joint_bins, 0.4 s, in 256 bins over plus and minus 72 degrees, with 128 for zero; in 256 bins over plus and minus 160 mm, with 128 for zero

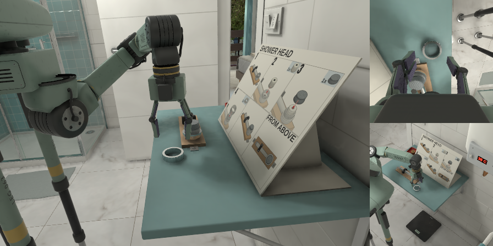R joints -55 111 63 129 57 96 -156, 526 -91 78, 0 1 -100, -97 25 0, 72. Torso joints 525. Camera 483 -644 327, 13 92 -38, 98 -17 -6

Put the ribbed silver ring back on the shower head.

129 125 132 132 133 126 135 154 128
